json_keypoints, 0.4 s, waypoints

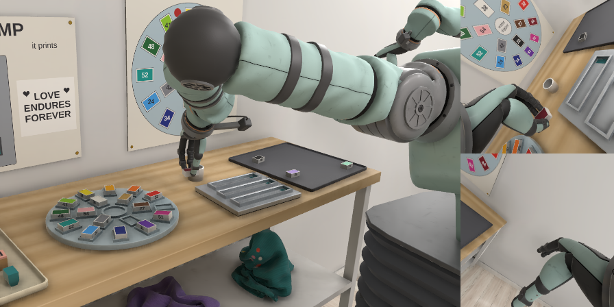R 505 -267 1010, 0 0 -100, 100 0 0, 81, tips 13 -10 103, 18 89 104, 3 90 105. L 455 360 863, 6 0 -100, -99 13 -6, 14, tips 12 -27 104, 17 -53 105, 3 -54 105. Base. Camera -345 805 1199, 79 -53 -31, -55 -84 5
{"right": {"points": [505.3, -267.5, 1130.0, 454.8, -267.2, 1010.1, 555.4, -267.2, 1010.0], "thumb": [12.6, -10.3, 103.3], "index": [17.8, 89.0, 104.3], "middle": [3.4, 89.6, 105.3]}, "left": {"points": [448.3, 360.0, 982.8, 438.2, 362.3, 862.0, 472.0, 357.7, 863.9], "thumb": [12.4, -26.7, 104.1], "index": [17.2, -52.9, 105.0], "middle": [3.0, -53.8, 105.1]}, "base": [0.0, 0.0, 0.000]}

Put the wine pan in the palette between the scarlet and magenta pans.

{"right": {"points": [506.3, -269.1, 1129.2, 455.7, -268.6, 1009.3, 556.3, -268.7, 1009.0]}, "left": {"points": [410.8, 424.0, 981.9, 406.5, 425.9, 861.6, 426.0, 421.5, 862.5], "thumb": [14.5, -41.9, 98.8], "index": [16.9, -42.3, 101.5], "middle": [3.3, -48.9, 103.5]}, "base": [0.2, 0.0, 0.000]}
